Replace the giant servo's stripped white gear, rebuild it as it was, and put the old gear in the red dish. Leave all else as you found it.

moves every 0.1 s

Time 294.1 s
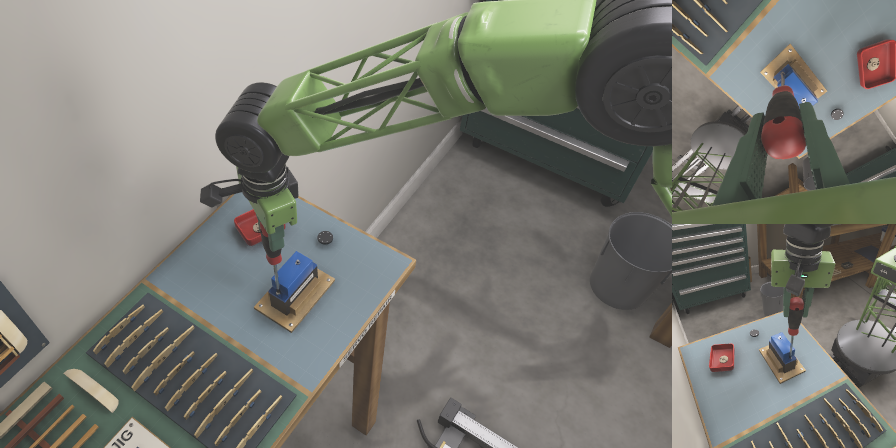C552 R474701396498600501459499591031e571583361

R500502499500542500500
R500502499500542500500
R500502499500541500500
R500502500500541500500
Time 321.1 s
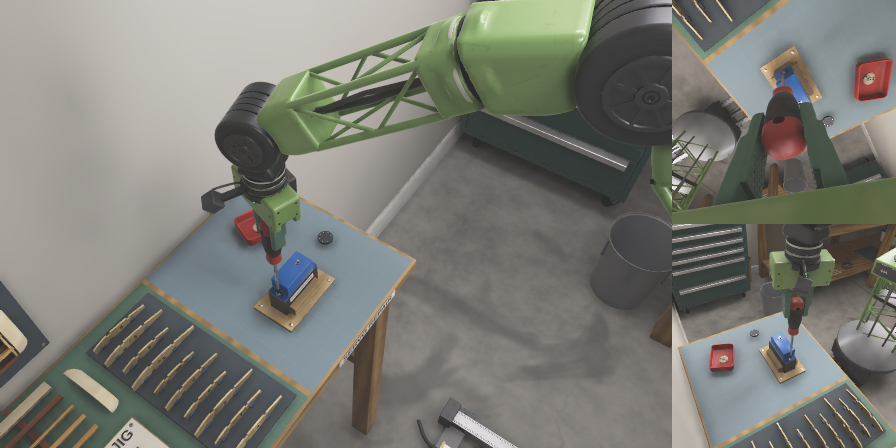C552 R474701396498600500433499574031e571583361

R499500500500459500500
R500500500500460500500
R500500500500460501500
R499501500500469501500
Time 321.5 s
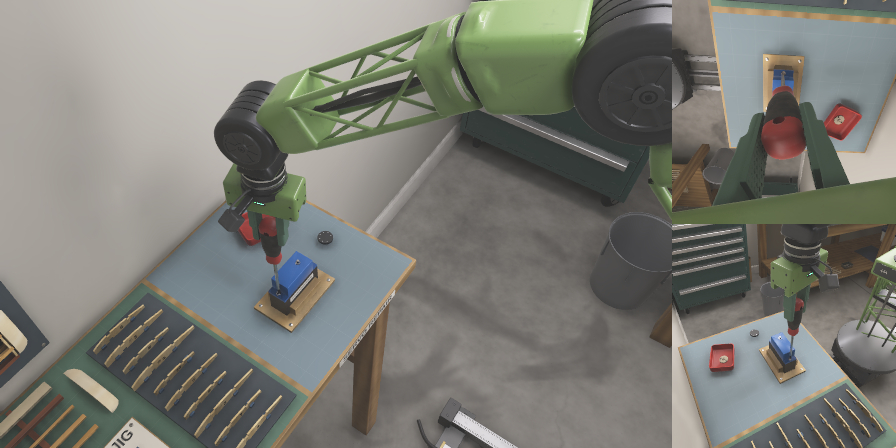C552 R474701396498600499404499529031e571583361

R500503500500485500500
R500504500500505500500
R500502500500524500500
R500502500500536500500
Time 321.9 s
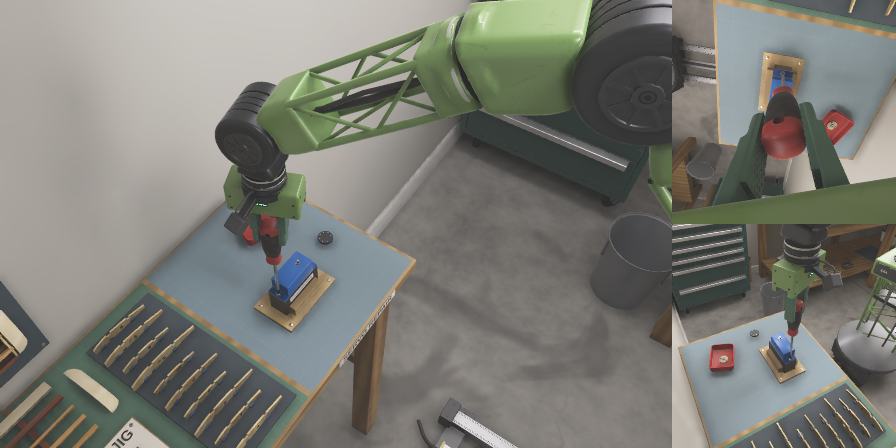C552 R474701396498600499403499525031e570584362

R500502500500540500500
R501502500500541500500
R500502500500541500500
R500502499500541500500
